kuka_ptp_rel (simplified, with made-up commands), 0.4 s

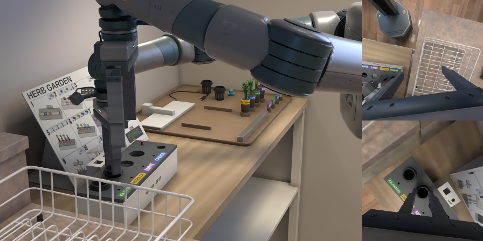R joints 86 -4 -86 52 -95 91 27, 715 89 109, 0 0 -100, 48 -87 0, 41. L joints 113 52 -95 87 103 -104 35, 624 400 331, 0 0 -100, 0 100 0, 128. Torso joints 717. Base. Camera 440 1409 697, 7 -94 -33, -100 -7 -2

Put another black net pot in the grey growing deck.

R: PTP_REL {A1 -0.36, A2 -0.14, A3 -0.20, A4 -0.44, A5 -0.17, A6 -0.38, A7 -0.28}
R: GRIP(38.8)
L: PTP_REL {A1 -0.03, A2 -0.04, A3 -0.01, A4 -0.10, A5 -0.01, A6 0.01, A7 -0.06}
